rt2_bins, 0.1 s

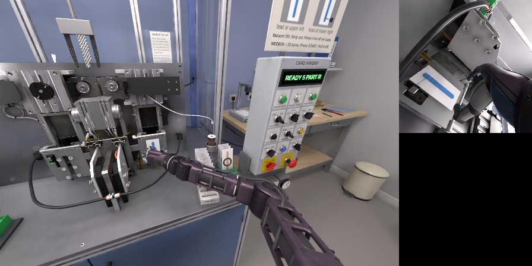R 694 -27 160, 100 -2 1, 2 100 0, 40, tips 13 4 96, 13 75 97, 5 37 62, -8 34 56, -18 33 50. Base. Head -20 26. Camera 138 -33 497, 85 -31 -44, -34 -94 0

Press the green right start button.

0 115 120 140 128 128 128 130 128 128 128 128 128 128 128 128 128 128 128 128 128 128 128 128 128 128 128 128
